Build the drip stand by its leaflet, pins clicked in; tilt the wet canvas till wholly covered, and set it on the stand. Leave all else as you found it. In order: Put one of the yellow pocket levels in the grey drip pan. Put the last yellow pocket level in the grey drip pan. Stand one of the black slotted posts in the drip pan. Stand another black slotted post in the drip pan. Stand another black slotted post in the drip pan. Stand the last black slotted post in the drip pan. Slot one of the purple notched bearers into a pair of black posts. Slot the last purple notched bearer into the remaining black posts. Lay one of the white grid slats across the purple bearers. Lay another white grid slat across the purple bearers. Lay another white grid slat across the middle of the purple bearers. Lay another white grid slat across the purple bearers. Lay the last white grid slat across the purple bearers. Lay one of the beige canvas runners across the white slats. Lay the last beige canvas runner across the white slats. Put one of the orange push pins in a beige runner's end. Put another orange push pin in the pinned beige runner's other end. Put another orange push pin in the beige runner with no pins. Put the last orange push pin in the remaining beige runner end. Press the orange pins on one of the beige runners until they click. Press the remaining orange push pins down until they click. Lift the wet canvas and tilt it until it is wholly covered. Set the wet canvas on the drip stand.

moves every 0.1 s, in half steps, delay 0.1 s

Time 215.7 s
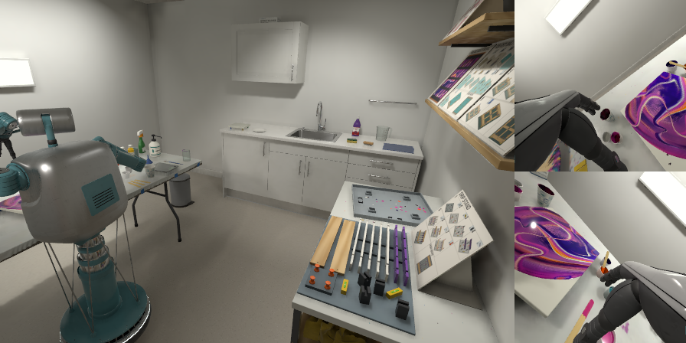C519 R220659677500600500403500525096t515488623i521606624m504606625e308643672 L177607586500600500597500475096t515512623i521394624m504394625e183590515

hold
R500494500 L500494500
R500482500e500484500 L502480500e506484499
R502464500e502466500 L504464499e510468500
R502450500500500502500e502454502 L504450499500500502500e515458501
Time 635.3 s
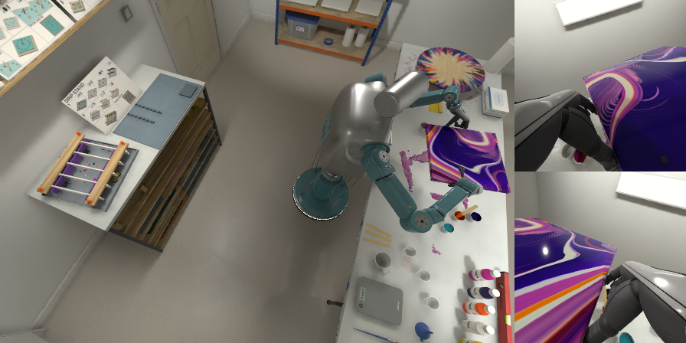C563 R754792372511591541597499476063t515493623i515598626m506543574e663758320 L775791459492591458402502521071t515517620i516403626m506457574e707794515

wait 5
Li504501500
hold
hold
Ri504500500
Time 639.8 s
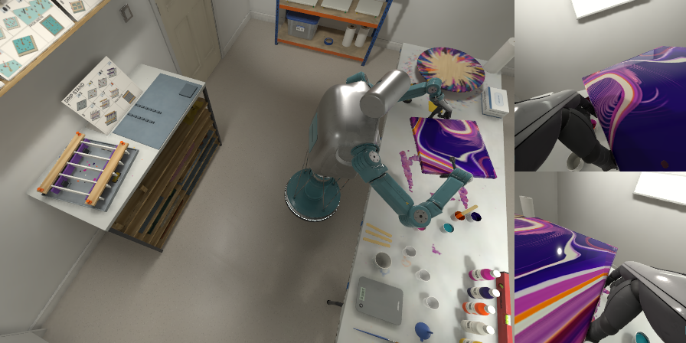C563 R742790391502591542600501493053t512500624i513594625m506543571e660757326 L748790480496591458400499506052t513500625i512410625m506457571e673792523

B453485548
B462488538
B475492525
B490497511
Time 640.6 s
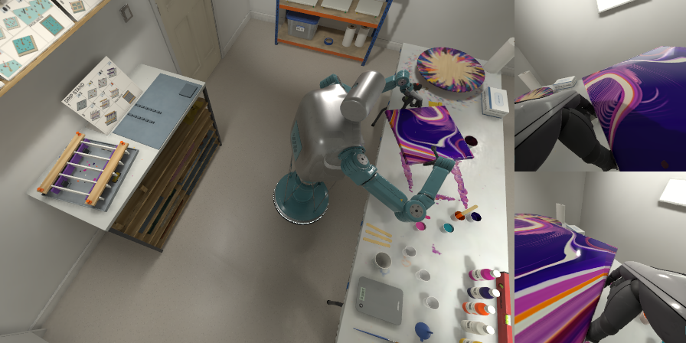C563 R728790413494591541599501511053t511500624i513593625m506543571e659757333 L718790501504591458401499488052t513500625i512410625m506457571e639792529

B478497551
B474496559
B471496567
B469496572
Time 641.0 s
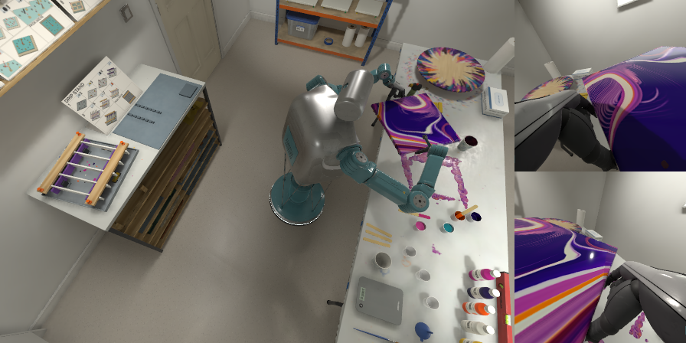C563 R721791434488591540596501527053t511500624i513593625m506543571e666757345 L697790519511591459404499472052t513500625i512410625m506457571e612792535

L499496492 B469495575
B468495576
B469495576
B470496573
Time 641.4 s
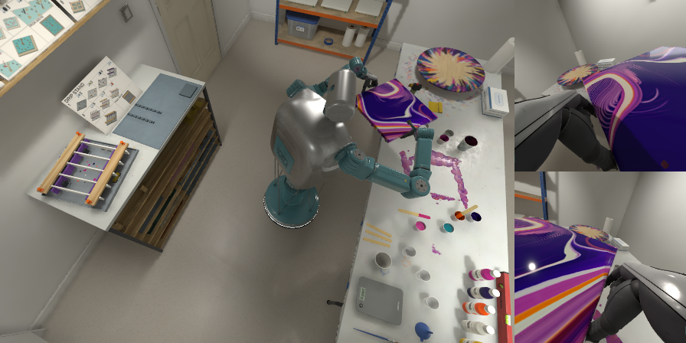C563 R705790462479591536588501548053t511500624i513593625m506543571e672757363 L662790540520591463413499451052t513500625i512410625m506457571e576792535

B472496568
B474496562
B478497554
B482498544
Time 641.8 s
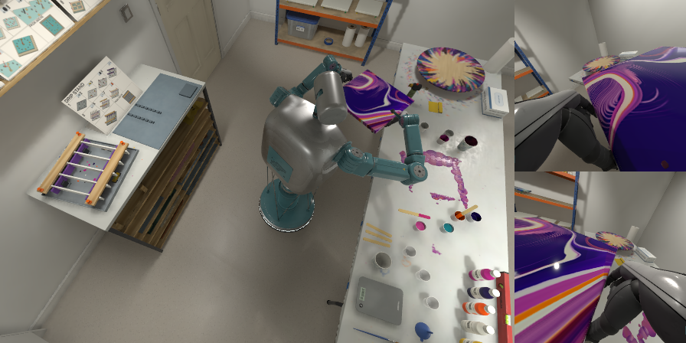C563 R687790482472591531577501564053t511500624i513593625m506543571e674757378 L630790550527591467424499435052t513500625i512410625m506457571e546792529

B486498532
B491499521
B496500510
B498501506
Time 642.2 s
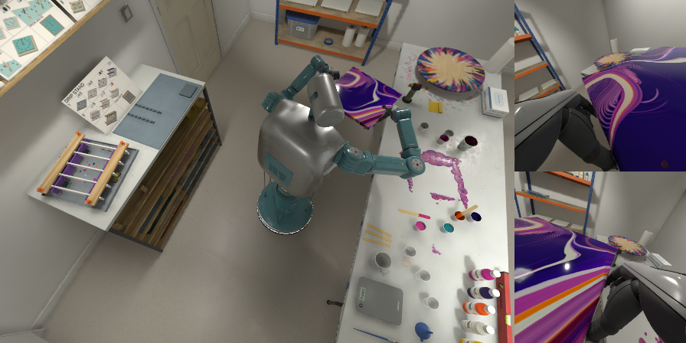C563 R680790488470591529572501569053t511500624i513593625m506543571e674757384 L618790552529591470429499430052t513500625i512410625m506457571e536792525

B497503513
B493506525
B489509536
B486511546
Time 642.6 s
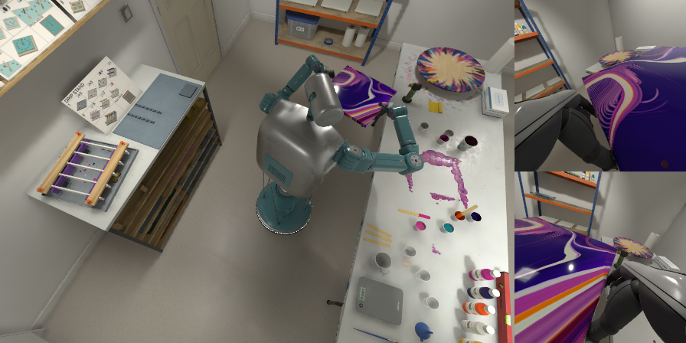C563 R669790499468591527566501575053t511500624i513593625m506543571e673757392 L602790557531591472435499424052t513500625i512410625m506457571e525792524

B484512555
B482513562
B480515568
B479516573
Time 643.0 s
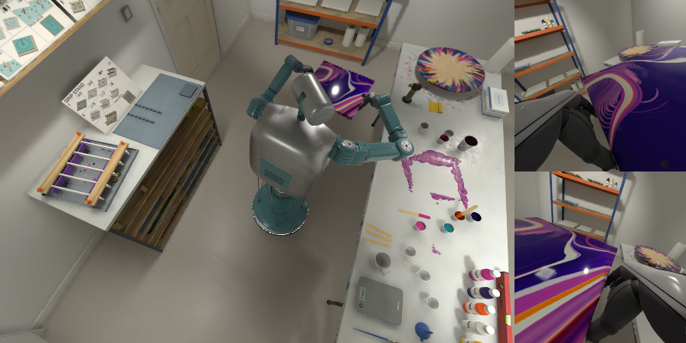C563 R646791517464591521552501585053t511500624i513593625m506543571e666757414 L570790563535591478449499414052t513500625i512410625m506457571e497792516

B478517576
B477517578
B476517578
B477516577
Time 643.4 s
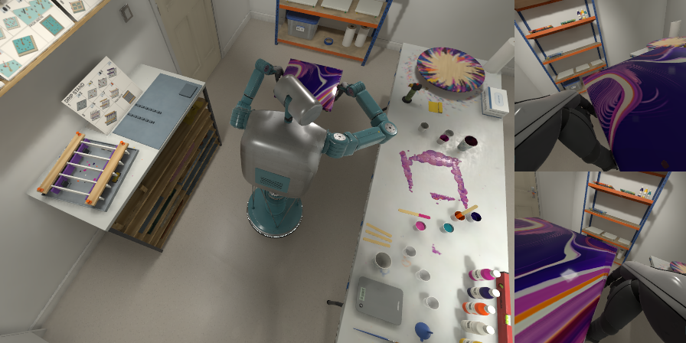C563 R602790536460591511528501596053t511500624i513593625m506543571e651757440 L517790561540591488473499404052t513500625i512410625m506457571e463792500

B478516574
B480515569
B482514563
B484512556
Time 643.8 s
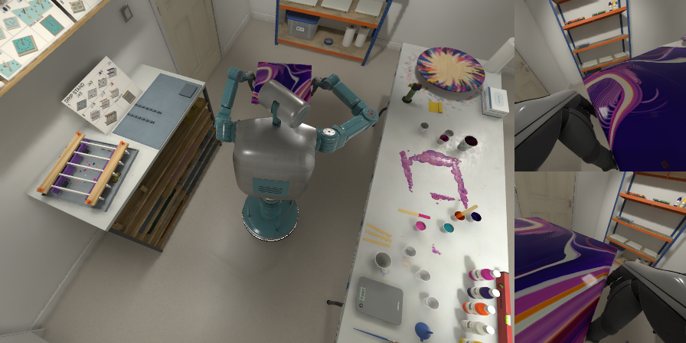C563 R570790543458591503510501599053t511500624i513593625m506543571e633757460 L482790552542591495491499400052t513500625i512410625m506457571e437792478

B486510547
R494498499500500502500 B489508538
B492506527
B496504517
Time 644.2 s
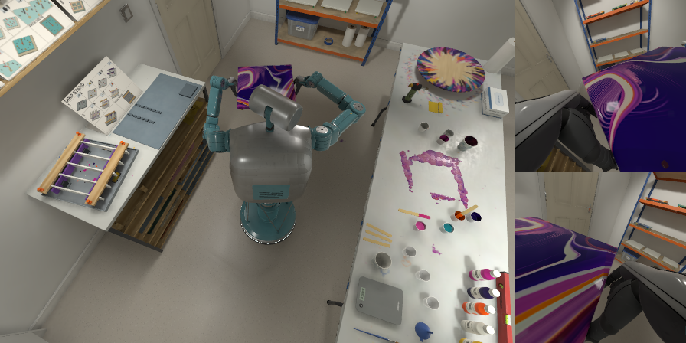C563 R549790544458591498499502600053t511500624i513593625m506543571e622757469 L460790542542591500503499400052t513500625i512410625m506457571e424792463

B499502507
B500503507
B500507517
B500512530
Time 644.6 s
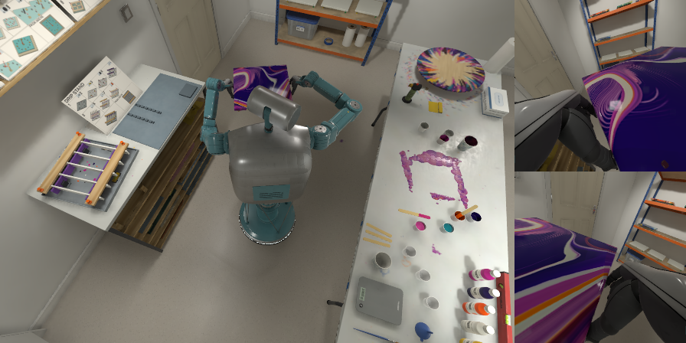C563 R544791545458590497495502600053t511500624i513593625m506543571e618757472 L455790540542591502507499400052t513500625i512410625m506457571e421792460

B501517541
B501522551
B500525560
B500528567
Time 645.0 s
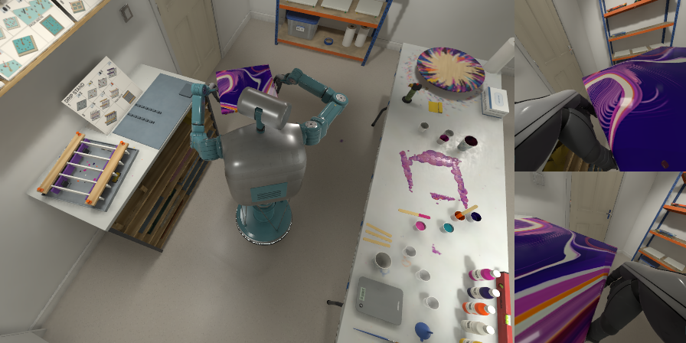C563 R507791548459591489478502597053t511500624i513593625m506543571e597757487 L420790528541591509524499403052t513500625i512410625m506457571e404792446

B500530572
R491496496 B500531575
B499531577
B499531576
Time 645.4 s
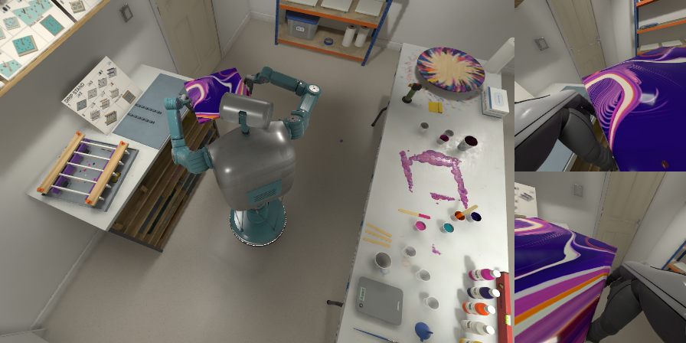C563 R465791543462591481459502591053t511500624i513593625m506543571e561757503 L384790506538591517543499410052t513500625i512410625m506457571e382792419

B500530574
B500529570
B500526565
B500523557
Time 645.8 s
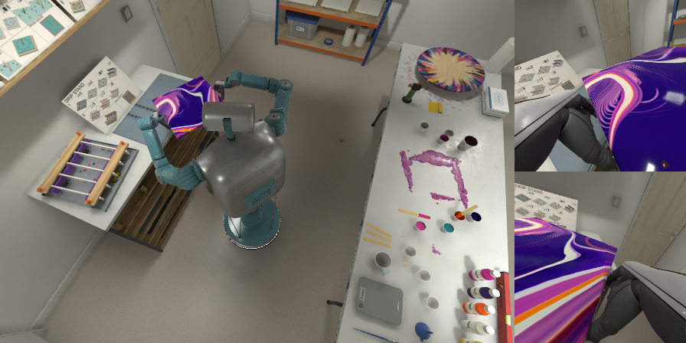C563 R422791529467591473440502580053t511500624i513593625m506543571e525757511 L351790475534591525561499421052t513500625i512410625m506457571e368792391

B501519548
B501515537
B501511526
B500506514
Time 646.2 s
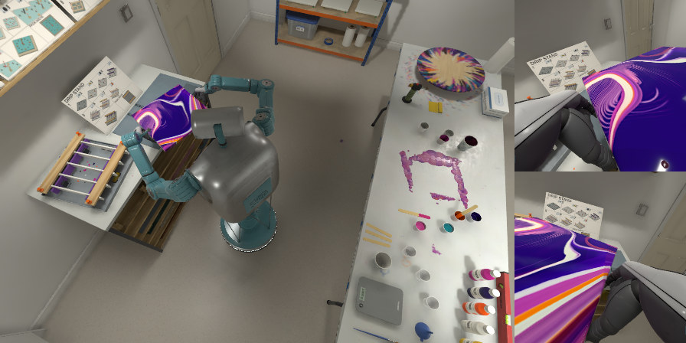C563 R400791518471591470431502572053t511500624i513593625m506543571e505757512 L336790456531591529570499429052t513500625i512410625m506457571e363792374

B502503508
B508507514
B516515529
B524523545
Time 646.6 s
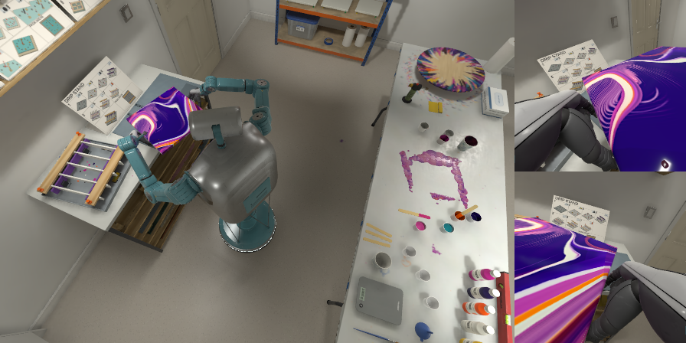C563 R390790514471590468428501569053t511500624i513593625m506543571e493757513 L329790449529591530574499433052t513500625i512410625m506457571e359792368

B531529557
B535533565
B537535568
B536534567
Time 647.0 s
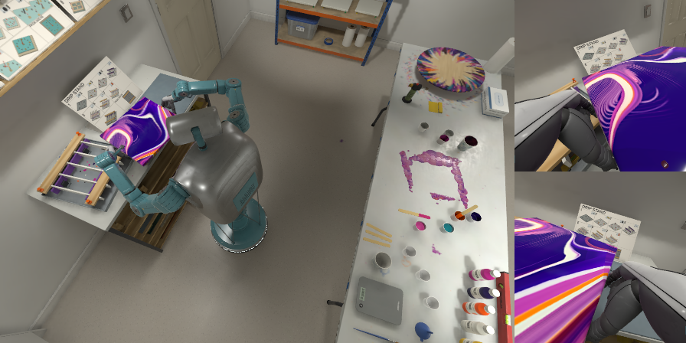C563 R340791493479591463414502552053t511500624i513593625m506543571e449757515 L295790417522591536587499450052t513500625i512410625m506457571e344792348

B532531561
B527526551
B520519538
B512511522
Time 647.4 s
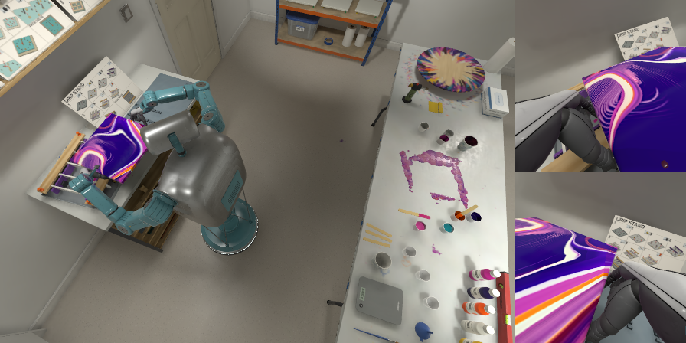C563 R312791475485591461408502540053t511500624i513593625m506543571e411757510 L277790393517591538592499462052t513500625i512410625m506457571e335792328

B506504509
R503496495500498502500 B511501505
B525504510
B540508517
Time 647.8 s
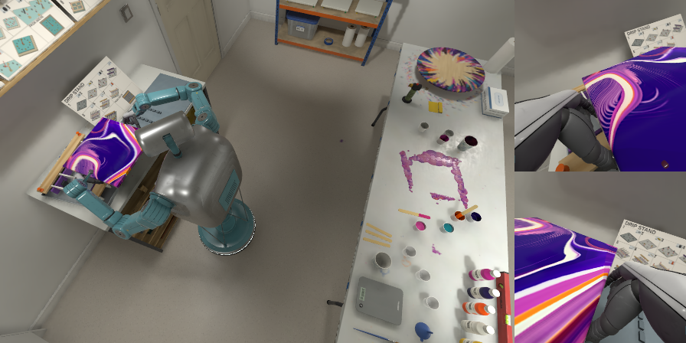C563 R305790473485591460407501537053t511500624i513593625m506543571e401757510 L273789390515591539593499464052t513500625i512410625m506457571e330792326

B551511522
B556512524
B556512524
B551510522
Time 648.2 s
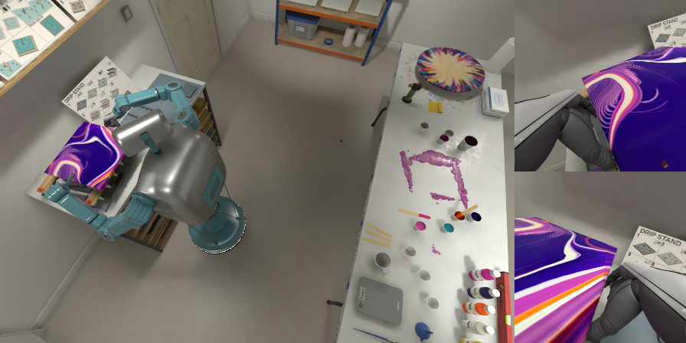C563 R274791468488591460405501531053t511500624i513593625m506543571e369757512 L248790383513591540596499471052t513500625i512410625m506457571e311792323

B542508518
B529506513
B514503506
hold
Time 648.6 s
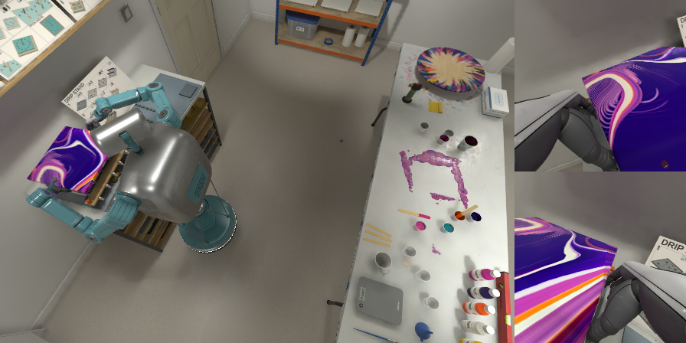C563 R256791464490591459404502527053t511500624i513593625m506543571e349757512 L233790378512591540597498475052t513500625i512410625m506457571e299792321

hold
hold
hold
hold
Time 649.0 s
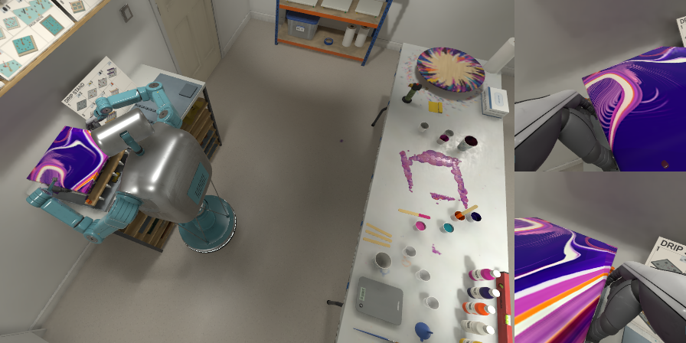C563 R257791464490591459404502527053t511500624i513593625m506543571e350757512 L234790378512591540597499475052t513500625i512410625m506457571e300792321

hold
R496506499 L496506499500500502500
R487514496 L489514496
R482528493500500502500 L487526496500500502500
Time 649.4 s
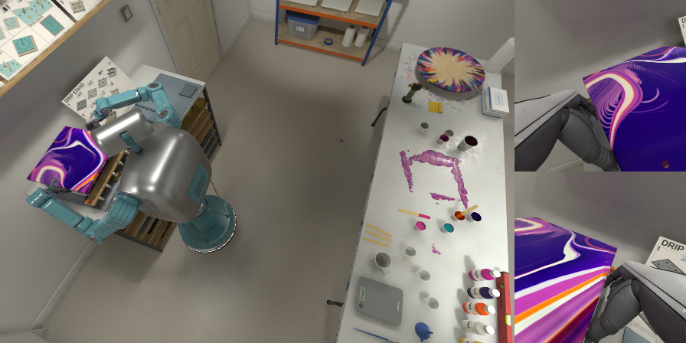C563 R256792464490591459404502527051t512502625i514592626m506543571e349758511 L233792377511591541597499476051t514500625i513411626m506457571e300792321

R484536493m500500499 L489536498m500500499
R493544495 L494544501
R497546494500498502500 L498546502
R499540496 L502538502
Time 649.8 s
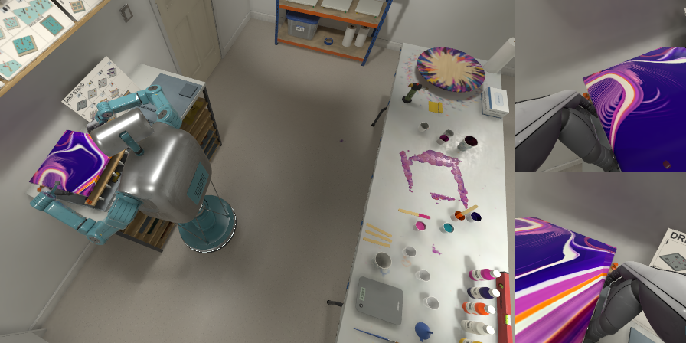C563 R254801464489591459404501526051t513502625i514592626m506543570e349762510 L231800377511591541597500476051t514500625i513411626m506457571e303795320

R499530496 L502528502
R499518496 L502520502
R499512496 L501514504
R499506496 L501506504
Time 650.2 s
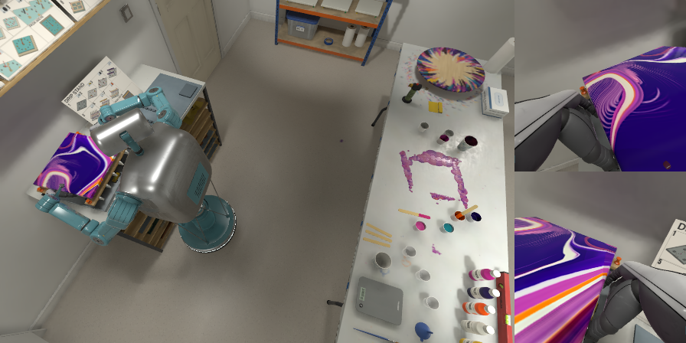C563 R254806464489591459403500526051t513502625i514592626m506543570e349764509 L231805377510591541597500476051t514500625i513411626m506457570e305797320

hold
hold
hold
R502502500t502501500 L502500500
R503502506t502497500i501503500m500500501 L499500494t501503500i502496500m500500501
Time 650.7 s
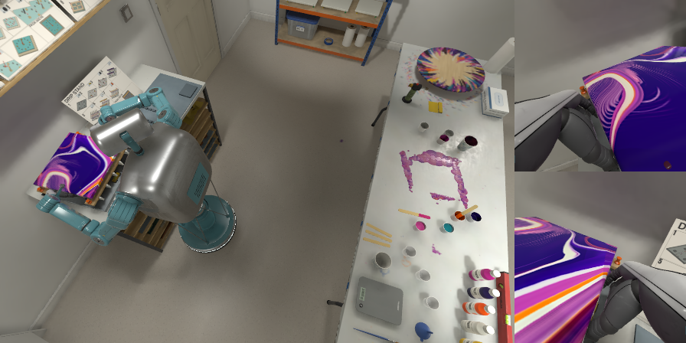C563 R254806464489591459403500526050t513502625i514592626m506543570e349764509 L231805377510591541597500476051t514500625i514411626m506457570e305797319

R505498513t502490499i501509499m500500503 L498498488t501508500i502489500m500500502
R506492521t501486498i500513498m500500504 L496494480t500511498i501484498m500500504
R508486529 L492486471
R510476533t500494499i500505499 L491476465t500504499
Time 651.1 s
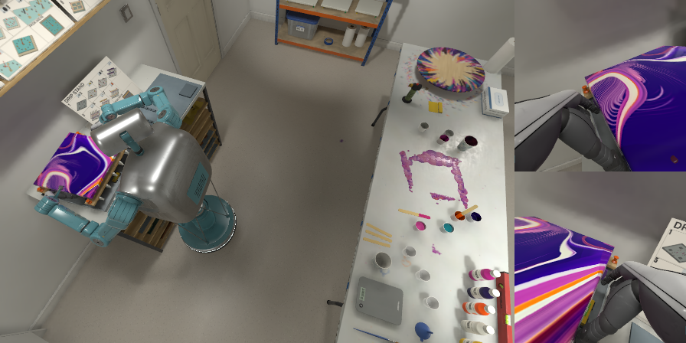C563 R255805467489591459403500526069t515490623i515604624m506543574e351763511 L230804373510591541597500475069t515510623i515396624m506457574e305796317

R512456532 L495456464
R515436528 L500436467
R521420526e520458521 L504418469
R527410525 L510410466
